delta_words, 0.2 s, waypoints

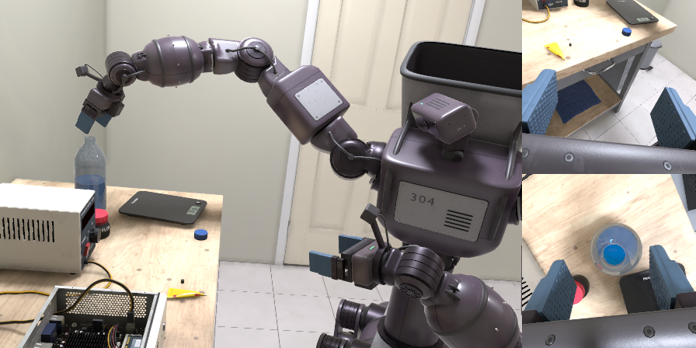R -409 362 1287, -45 88 13, 27 0 96, 74. L 182 448 848, -75 21 63, 64 0 77, 94. Camera 1516, 4 34 94, 99 -10 0

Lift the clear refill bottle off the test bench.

R left 1 down 1 tipaway 0 close 22 L right 0
